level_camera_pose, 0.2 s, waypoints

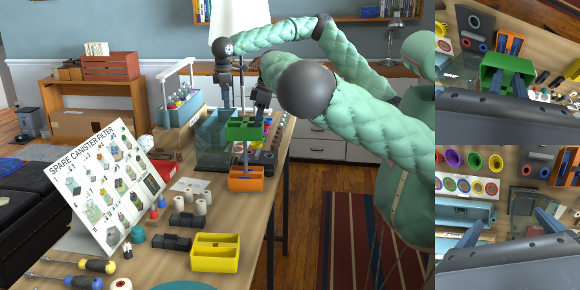R 7 470 1546, 0 100 0, 7 0 -100, 110. L 110 472 1286, -25 97 5, -18 0 -98, 21. Base. Camera 717, -2 39 92, 100 5 0
R502618636500600500507500400110 L527618572475597505482500402021 B500500500

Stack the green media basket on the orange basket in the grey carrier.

L527622572475597505482500402012
